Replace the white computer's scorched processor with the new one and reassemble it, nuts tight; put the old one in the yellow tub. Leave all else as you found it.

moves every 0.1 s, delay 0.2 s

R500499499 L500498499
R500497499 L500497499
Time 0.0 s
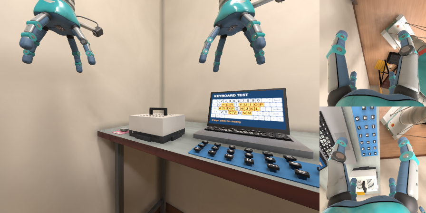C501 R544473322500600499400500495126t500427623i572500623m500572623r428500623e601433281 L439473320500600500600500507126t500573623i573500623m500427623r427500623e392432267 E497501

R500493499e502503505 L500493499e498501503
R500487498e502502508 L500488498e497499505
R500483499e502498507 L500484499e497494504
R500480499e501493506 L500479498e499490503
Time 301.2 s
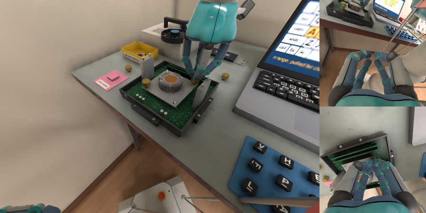C550 R522539309500600500468500405001t500493624i507500624m500507624r494500624e579446324 L468549243581527552541411481013t500514623i513500624m500487624r487500623e387515157 E479550

R500508500499561500500e502513502
R500508500499561500500e502512502
R500508500499561500500
R500508500499561500500
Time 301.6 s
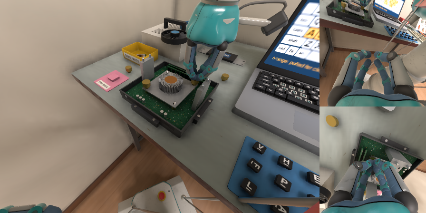C550 R522540309499600501406500466001t500493624i507500624m500507624r494500624e581448325 L468549243581527552541411481013t500514623i513500624m500487624r487500623e387515157 E479550

R500508500499561500500
R500508500500561500500e502512502
R500508500500561500500e501510502
R500508500499561500500e500512501
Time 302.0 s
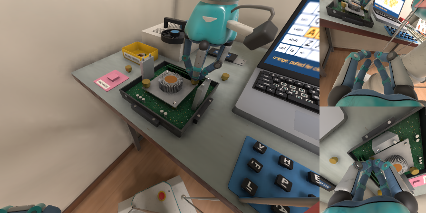C550 R522540309500600501415500552001t500493624i506500624m500507624r494500624e582451325 L468549243581527552541411481013t500514623i513500624m500487624r487500623e387515157 E479550

R500508500499561501500e502512501
R500508500499561501500r509500496e503513501
R500508500499561500500e500514501
R500508500499557500500e501512501
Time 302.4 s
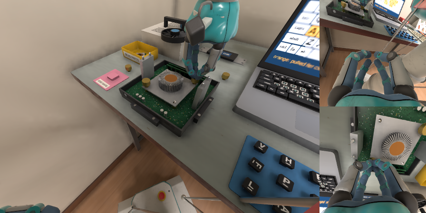C550 R522539309500600501487499599001t500493624i506500624m500507624r494500624e583453325 L468548243581527552541411481013t500514623i513500624m500487624r487500623e387515158 E479550

R500508500499536500500
hold
R500508500500503500500
hold
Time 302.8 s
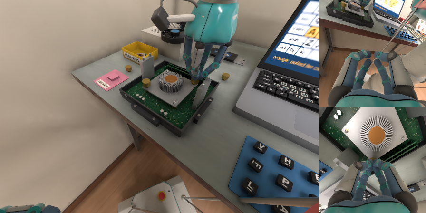C550 R522540309501600501558499582001t500493624i506500624m500507624r494500624e584456325 L468549243581527552541411481013t500514623i513500624m500487624r487500623e387515157 E479550

hold
R500501500
R500495500499497500500
R500494500500476500500
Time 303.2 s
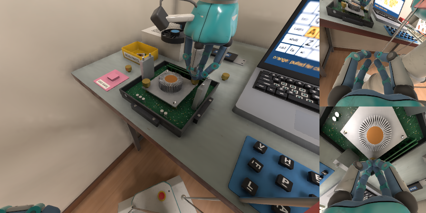C550 R522539309501600501559499581001t500493624i506500624m500507624r494500624e584456325 L468549243581527552541411481013t500514623i513500624m500487624r487500623e387515157 E479550

R500496499500454500500
R501498499500444500500e499493500
R500499500500441500500
R500499500501440500500
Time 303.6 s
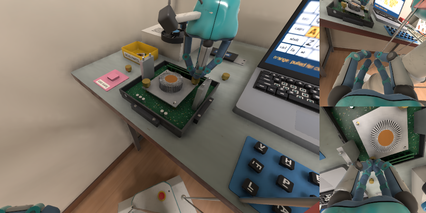C550 R522538308501600500517500599001t500493624i506500625m500507625r494500625e584454325 L468549243581527552541411481013t500514623i513500624m500487624r487500623e387515157 E479550

R500499499500441500500
R500499500500441500500e499494500
R500499500500441500500
R500499500500441500500
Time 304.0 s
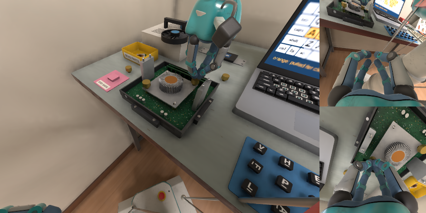C550 R522539308500600501434500575001t500493624i506500625m500507625r494500625e584453324 L468549243581527552541411481013t500514623i513500624m500487624r487500623e387515157 E479550

R501499499500441500500e497494499
R501499500501440500500i492500496m500491496r508500496
R500499500501440500500
R500499500500441500500
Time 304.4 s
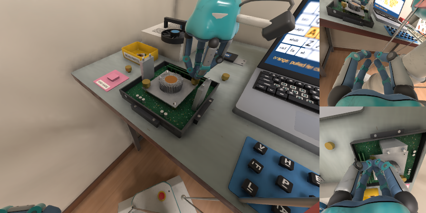C550 R522538309500600500400500495001t500493624i506500625m500507625r494500625e583450324 L468549243581527552541411481013t500514623i513500624m500487624r487500623e387515157 E479550

R500499499500441500500m500492496e497494500
R500499499500441500500m500492495
R500499499500441500500t500505497
R501499500501441500500
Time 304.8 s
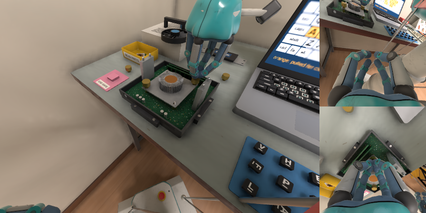C550 R522538309499600500441499419001t500493624i507500625m500507625r494500625e582448324 L468549243581527552541411481013t500514623i513500624m500487624r487500623e387515157 E479550

R501499500501440500500e497494500
R500499500500440500500i493500496r507500496
R500499500500441500500
R500499500500441500500
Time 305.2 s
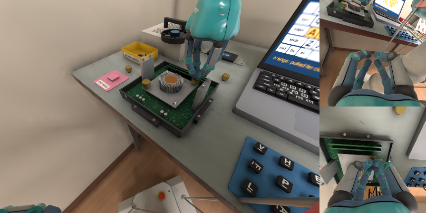C550 R522539309500600499527499404001t500492624i506500625m500508624r494500625e581446324 L468549243581527552541411481013t500514623i513500624m500487624r487500623e387515157 E479550

R500498499500441500500m500493496r507500496e494495499
R500498499501441500500
R500501499501445500500t500505497
R500510500500466500500
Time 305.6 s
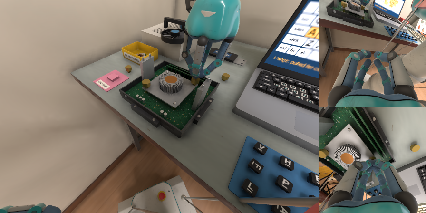C550 R522538309501600499592499460001t500493624i507500624m500508624r494500624e579444324 L468549243581527552541411481013t500514623i513500624m500487624r487500623e387515157 E479550

R500517500499492500500
R500515500500523500500 L500499500
R500515500499547500500e498514503
R500515500498558501500m500492497e502513503
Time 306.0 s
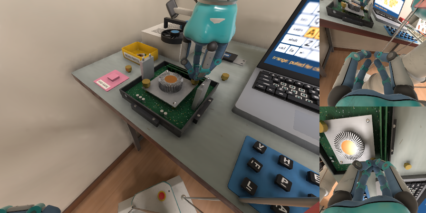C550 R521540309501600500600499494001t500493624i506500624m500508624r494500624e578445325 L468549243581527552541411481013t500514623i513500624m500487624r487500623e387515158 E479550

R500515500499561500500t500506498r508500497
R500514500499561500500i492500497
R500514500499561500500
R500515500499561500500
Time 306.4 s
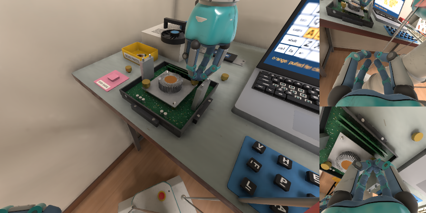C550 R521540309500600500562500422001t500493624i507500624m500508624r494500624e579447325 L468549243581527552541411481013t500514623i513500624m500487624r487500623e387515158 E479550

R500515500499561500500t500507497m500491496r508500496e502516503
R500515500499561501500e501515502
R500515500498561501500e502516502
R500515500498561500500
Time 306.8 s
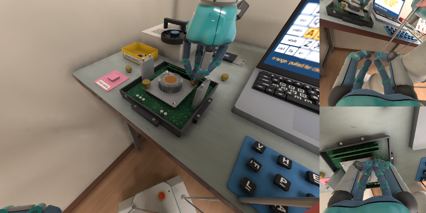C550 R522540309500600501477501403001t500493624i506500624m500507624r494500624e581450325 L468549243581527552541411481013t500514623i513500624m500487624r487500623e387515158 E479550

R499515500498561500500
R500515500499561501500
R500514500499561501500e501516501
R500514500498561500500
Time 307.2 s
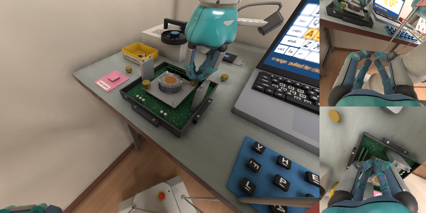C550 R522541309500600501410500457001t500493624i506500624m500507624r494500624e583454325 L468550243581527552541411481013t500514623i513500624m500487624r487500623e387515158 E479550

R500514500498561500500
R500514500499561501500
R500514500499561501500e501517501
R500514500499561500500e500516501
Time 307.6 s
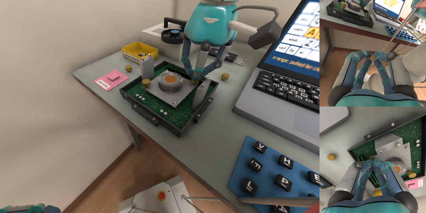C550 R522540309500600501410500543001t500493624i506500624m500507624r494500624e585456325 L468549243581527552541411481013t500514623i513500624m500487624r487500623e387515158 E479550

R500514500499561500500e501516501
R500514500499561501500e502518500
R500514500499562501500e502517500
R500514501499562500500
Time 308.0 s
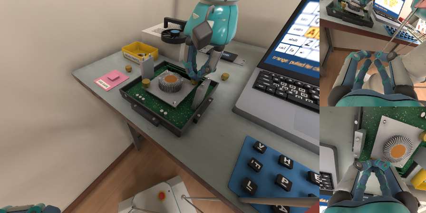C550 R522540309500600501477499597001t500493624i506500624m500507624r494500624e586459325 L468549243581527552541411481013t500514623i513500624m500487624r487500623e387515158 E479550

R500514500499557500500
R501514500499536500500
R501514500499514500500
hold
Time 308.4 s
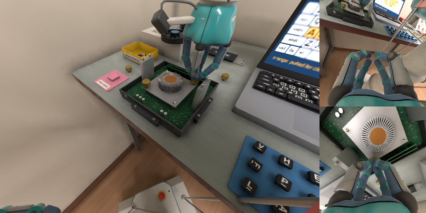C550 R521540309500600501556499583000t500494624i506500624m500507624r494500624e587463325 L468549243581527552541411481013t500514623i513500624m500487624r487500623e387515158 E479550

hold
R501508499
R501500499
R501489500499499499500i492500496
R500477500500494500500t500506497m500491496r509500496
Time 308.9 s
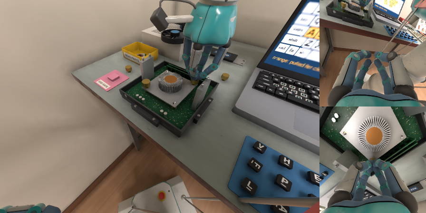C550 R521540309500600501560499580000t500494624i506500624m500507624r494500624e587464325 L468549243581527552541411481013t500514623i513500624m500487624r487500623e387515157 E479550

R495470502501479500500
R489470506500464500500
R483478509500457500500e486485502
R480486510500456500500e482490503
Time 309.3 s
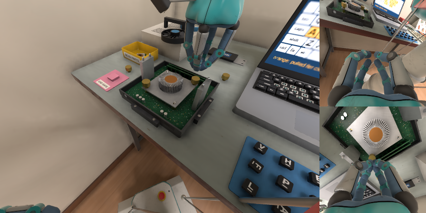C550 R521532309500600501547499588001t500493624i507500624m500507624r494500624e588458324 L468549243581527552541411481013t500514623i513500624m500487624r487500623e387515157 E479550

R479492510500455500500
R479496510500455500500
R480499510500455500500
R481500510501455500500
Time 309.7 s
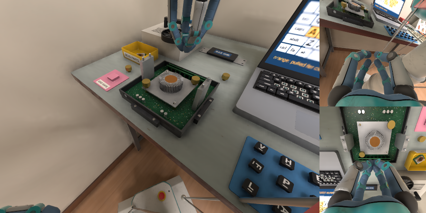C550 R512525313500600500483500599001t500493624i507500624m500507625r494500625e581454325 L468549243581527552541411481013t500514623i513500624m500487624r487500623e387515157 E479550

R482501509501455500500i492500496
R482500509500455500500r508500496e484502502
R482500509500455500500e484501501
R482501509500455501500t500506497m500492496e485503501
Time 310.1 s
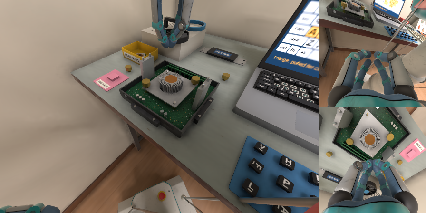C550 R504525318500600501425500566001t500493624i507500624m500507625r494500625e573456326 L468549243581527552541411481013t500514623i513500624m500487624r487500623e387515157 E479550

R482501508500455500500e483504500
R482499509501455500500t500505497
R482500509501455500500
R481499510500455500500
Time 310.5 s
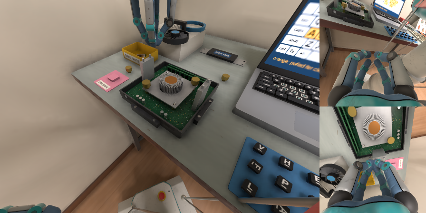C550 R496526322500600500400500505001t500493624i507500624m500507625r494500625e566457327 L468549243581527552541411481013t500514623i513500624m500487624r487500623e387515157 E479550

R481501509500455500500i493500496
R480502509500455500500r507500496e481505497
R480504510501455500500t500505497e479504497
R480507511501455500500e479506496
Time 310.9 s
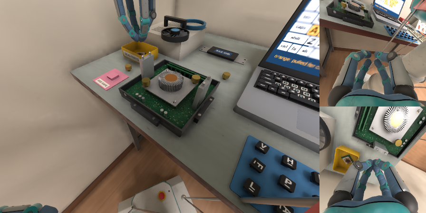C550 R487525327500600499420500441001t500493624i507500624m500507625r494500625e558459326 L468548243581527552541411481013t500514623i513500624m500487624r487500623e386514157 E479550

R481514510500457500500e479513496
R483518508500460501500e482514496
R489518505501468501500m500493496
R495513503501478501500
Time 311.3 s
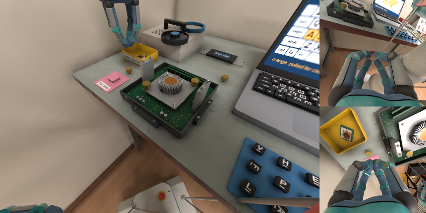C550 R479531331501600499473500404001t500492624i507500624m500507625r494500624e548463325 L468549243581527552541411481013t500514623i513500624m500487624r487500623e387515157 E479550

R499509500500489500500
Rm500493496
hold
hold
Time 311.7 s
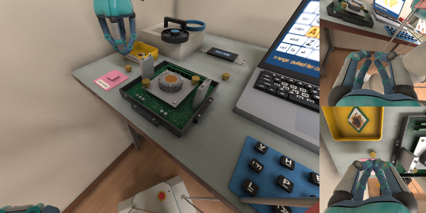C550 R475537333500600499508499400001t500492624i506500624m500508624r494500624e545467324 L468548243581527552541411481013t500514623i513500624m500487624r487500623e387515157 E479550

R501504500t500504497i494500496r506500496
R501510500t500500498i499500498m500498498r501500498
R501516499t500491499i509500499m500508499r491500499
R501518499t500486500i515500500m500514500r484500500
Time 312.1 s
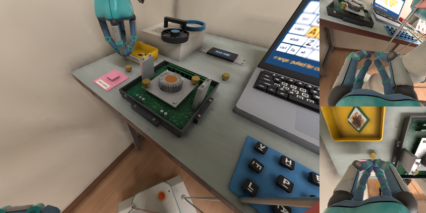C550 R476539333500600500508500400002t500492624i507500624m500508624r494500624e545468324 L468549243581527552541411481013t500514623i513500624m500487624r487500623e387515157 E479550

R501518500t500487500i515500500m500514500r485500500
R501515500t500493500i510500500m500509500
R501512499r496500500
R500508500i501500500
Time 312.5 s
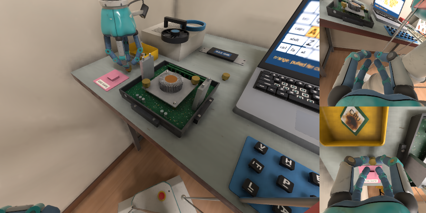C550 R476547333500600500508500400027t500479623i519500623m500520623r480500623e544472323 L468549243581527552541411481013t500514623i513500624m500487624r487500623e387515157 E479550

R500503500
Rt500501500
Rr501500500
Ri499500500m500499500
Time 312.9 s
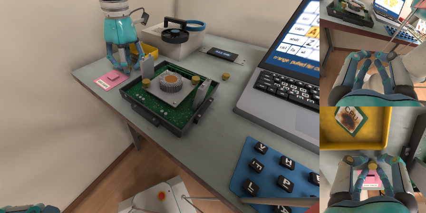C550 R476550333500600500508500400030t500478623i522500623m500522623r478500623e544475323 L468549243581527552541411481013t500514623i513500624m500487624r487500623e387515157 E479550

Rt500503500i496500500m500496500r504500500
Rt500504500i495500500m500495500r505500500
Rt500504500i495500500m500495500r505500500
Rt500504500i495500500m500495500r505500500
Rt500504500i495500500m500495500r505500500
Rt500504500i495500500m500495500r506500500
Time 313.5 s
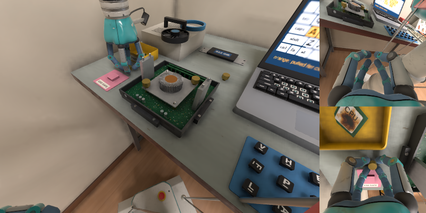C550 R476550333500600500508500400021t500483623i517500623m500517623r483500623e544475323 L468549243581527552541411481013t500514623i513500624m500487624r487500623e387515157 E479550

Rt500504500i495500500m500494500r504500500
Rt500502498i495500497m500495497r506500497
Rt500506496i489500493m500489493r512500493
Rt500511493i483500489m500483489r517500489
